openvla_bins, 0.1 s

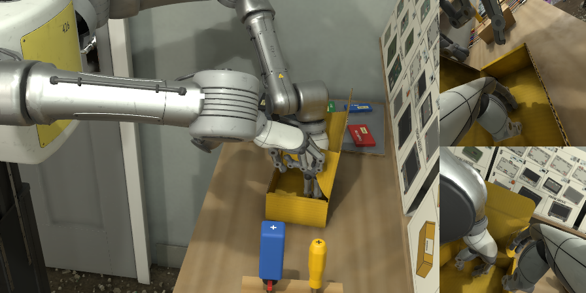R 177 45 1317, 28 70 66, 92 -1 -38, 55, tips 13 16 134, 25 86 135, 7 88 135, -11 44 71. L 222 97 1457, 7 63 77, -11 -77 63, 29, tips 15 -27 134, 25 -71 134, 7 -74 136, -11 -43 71. Base. Camera 880, -1 -85 -53

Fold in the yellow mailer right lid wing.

124 130 122 128 126 132 134 128 128 128 128 128 128 128 128 128 128 128 128 128 128 128 128 128 128 118 128 128 128 128 128 128 128 128 128 128 128 128 128 128 128
